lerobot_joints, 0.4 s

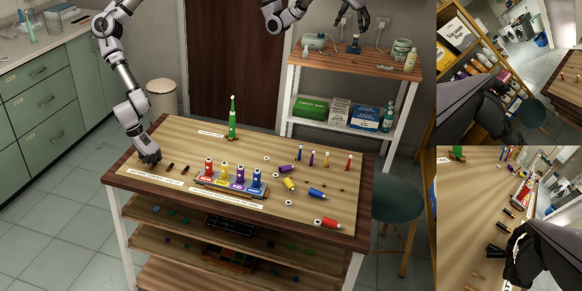R joints -37 43 82 72 -24 -44, 159 -529 50, -17 -6 -98, 95 27 -18, 1, tips 14 34 108, 22 55 109, 5 45 63, -12 42 56, -28 40 51. L joints 24 2 120 2 -107 1, 520 278 461, 0 0 -100, -100 0 0, 96, tips 15 12 123, 26 -105 124, 5 -106 125, -16 -106 122, -40 -102 103. Torso joints 781. Base. Camera 1124 -1227 953, -54 62 -58, 75 66 0
{"right_j1.pos": -37.1, "right_j2.pos": 42.8, "right_j3.pos": 82.1, "right_j4.pos": 72.1, "right_j5.pos": -24.2, "right_j6.pos": -44.1, "right_grip.pos": 1, "right_thumb_x.pos": 13.9, "right_thumb_y.pos": 34.1, "right_thumb_z.pos": 107.7, "right_index_x.pos": 21.6, "right_index_y.pos": 55.4, "right_index_z.pos": 108.7, "right_middle_x.pos": 5.0, "right_middle_y.pos": 44.7, "right_middle_z.pos": 62.9, "right_ring_x.pos": -11.7, "right_ring_y.pos": 42.0, "right_ring_z.pos": 56.3, "right_little_x.pos": -27.7, "right_little_y.pos": 39.8, "right_little_z.pos": 51.2, "left_j1.pos": 24.3, "left_j2.pos": 2.1, "left_j3.pos": 119.8, "left_j4.pos": 2.1, "left_j5.pos": -107.1, "left_j6.pos": 1.1, "left_grip.pos": 100, "left_thumb_x.pos": 15.0, "left_thumb_y.pos": 12.0, "left_thumb_z.pos": 123.1, "left_index_x.pos": 25.9, "left_index_y.pos": -105.4, "left_index_z.pos": 124.4, "left_middle_x.pos": 5.0, "left_middle_y.pos": -106.2, "left_middle_z.pos": 125.3, "left_ring_x.pos": -16.1, "left_ring_y.pos": -106.3, "left_ring_z.pos": 121.7, "left_little_x.pos": -39.7, "left_little_y.pos": -102.0, "left_little_z.pos": 103.2, "t1.pos": 781.4, "forward.pos": 0.0, "left.pos": 0.0, "turn_left.pos": 0.0}

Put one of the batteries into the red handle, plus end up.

{"right_j1.pos": -39.0, "right_j2.pos": 32.3, "right_j3.pos": 92.3, "right_j4.pos": 15.6, "right_j5.pos": -22.4, "right_j6.pos": -10.1, "right_grip.pos": 0, "right_thumb_x.pos": 17.9, "right_thumb_y.pos": 50.1, "right_thumb_z.pos": 100.1, "right_index_x.pos": 20.6, "right_index_y.pos": 41.4, "right_index_z.pos": 100.1, "right_middle_x.pos": 5.0, "right_middle_y.pos": 44.7, "right_middle_z.pos": 62.8, "right_ring_x.pos": -11.5, "right_ring_y.pos": 41.7, "right_ring_z.pos": 56.5, "right_little_x.pos": -27.4, "right_little_y.pos": 39.9, "right_little_z.pos": 51.1, "left_j1.pos": 24.3, "left_j2.pos": 2.0, "left_j3.pos": 119.8, "left_j4.pos": 2.1, "left_j5.pos": -107.1, "left_j6.pos": 1.1, "left_grip.pos": 100, "left_thumb_x.pos": 15.0, "left_thumb_y.pos": 12.0, "left_thumb_z.pos": 123.1, "left_index_x.pos": 25.9, "left_index_y.pos": -105.4, "left_index_z.pos": 124.4, "left_middle_x.pos": 5.0, "left_middle_y.pos": -106.2, "left_middle_z.pos": 125.3, "left_ring_x.pos": -16.1, "left_ring_y.pos": -106.3, "left_ring_z.pos": 121.7, "left_little_x.pos": -39.7, "left_little_y.pos": -102.0, "left_little_z.pos": 103.2, "t1.pos": 781.4, "forward.pos": 0.1, "left.pos": 0.0, "turn_left.pos": 0.0}
